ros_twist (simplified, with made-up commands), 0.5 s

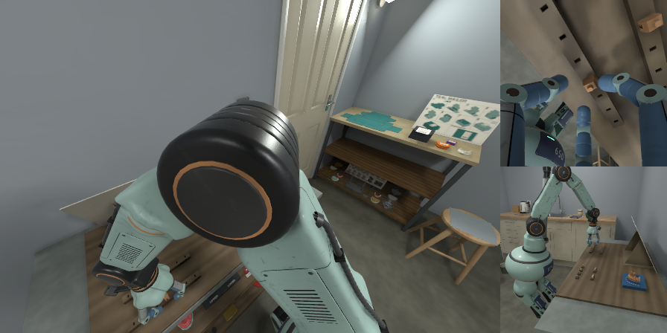R 311 246 54, -1 -1 -100, 50 -87 0, 40, tips 0 -28 146, 24 14 147, -24 14 147. Base. Camera 41 155 650, 60 -51 -61, -64 -77 0

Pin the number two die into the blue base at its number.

twist: {linear: {x: 0.000, y: 0.001, z: -0.023}, angular: {x: 0.00, y: 0.00, z: 0.00}}
gripper: {position: 0.033}
thumb: {thumb_x: 0.000, thumb_y: 0.008, thumb_z: 0.000}
index: {index_x: -0.008, index_y: -0.004, index_z: 0.000}
middle: {middle_x: 0.010, middle_y: -0.006, middle_z: 0.000}
cmd_vel: {linear: {x: 0.000, y: 0.000}, angular: {z: 0.000}}
